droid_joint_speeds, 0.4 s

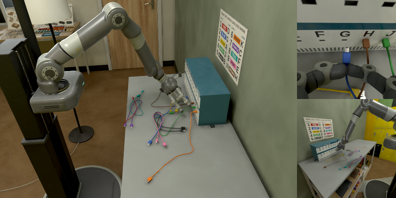R joints -16 54 11 102 73 -37 54, 730 185 77, 66 -13 -74, -11 -99 7, 0, tips 0 -11 159, 30 95 176, 0 9 162, -30 95 176. Torso joints 890. Base. Camera 510 -1015 893, 0 83 -55, 100 -4 -5

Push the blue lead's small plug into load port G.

[0.00, 0.00, 0.00, 0.01, -0.03, -0.01, 0.03, 1.00, 0.000, -0.017, 0.013, 0.000, -0.006, 0.003, 0.000, 0.024, 0.020, 0.000, -0.005, 0.002, 0.000, 0.000, 0.000, 0.000]
